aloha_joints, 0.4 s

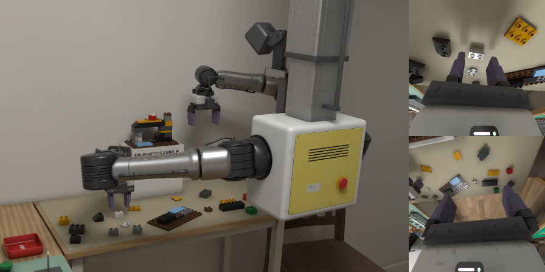R joints 109 8 -90 78 -72 96 -109, 528 37 311, 0 0 -100, 0 -100 0, 94. L joints 76 67 -88 104 83 -81 31, 482 396 50, 0 -1 -100, -12 -99 1, 45. Torso joints 421. Base. Camera -1098 1057 734, 82 -52 -24, -52 -85 5
[1.335, 1.174, -1.534, 1.821, 1.443, -1.418, 0.538, 0.48, 1.901, 0.147, -1.571, 1.368, -1.260, 1.682, -1.903, 1.00, 0.421, 0.000, 0.000, 0.000]

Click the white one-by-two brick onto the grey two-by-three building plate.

[1.330, 1.174, -1.535, 1.820, 1.435, -1.412, 0.551, 0.48, 1.900, 0.146, -1.571, 1.367, -1.260, 1.682, -1.903, 1.00, 0.421, 0.000, 0.000, 0.000]
